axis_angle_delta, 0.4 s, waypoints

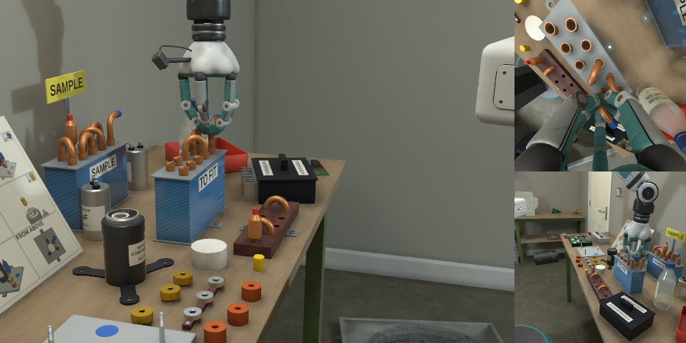R 673 -43 165, -6 7 -100, 27 -96 -9, 8, tips 0 -6 146, 9 0 146, 8 12 144, -9 12 145, -10 -1 147. Base. Camera 22 862 414, 50 -82 -29, -85 -52 1

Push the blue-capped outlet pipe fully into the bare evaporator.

position: -0.1 0.0 -0.3; rotation: -0.15 0.98 0.11 0.1; gripper: 2.4; thumb: 0.0 2.8 -2.4; index: -3.8 1.0 -3.8; middle: -2.1 -2.8 -2.9; ring: 2.2 -2.8 -3.0; little: 4.0 1.1 -4.1
base: 0.0 0.0 0.0
